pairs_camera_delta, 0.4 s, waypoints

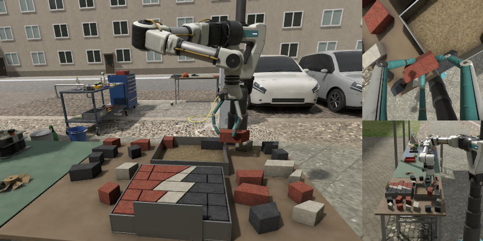R 206 51 832, 3 96 28, -32 -26 91, 57, tips 0 -29 198, 38 23 199, -27 15 199. Base. Camera 404, -2 -96 -28

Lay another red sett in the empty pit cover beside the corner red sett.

position x=-167 y=-16 z=+74 rotation rx=-0.1 ry=-3.4 rz=-0.8 grip=-15 thumb thumb_x=+0 thumb_y=+32 thumb_z=-11 index index_x=-36 index_y=-22 index_z=-10 middle middle_x=+38 middle_y=-29 middle_z=-18 | base forward=+0 left=+0 turn_left=+0.0
